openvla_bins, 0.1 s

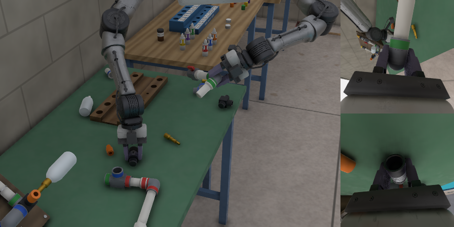R -125 141 1449, 3 95 30, 100 -4 2, 34. L 155 -122 1462, -83 50 27, 56 71 41, 34. Base. Camera 1730, -3 -84 -53

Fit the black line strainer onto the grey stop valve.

128 126 127 128 128 128 0 127 129 127 128 128 128 0 128 128 128
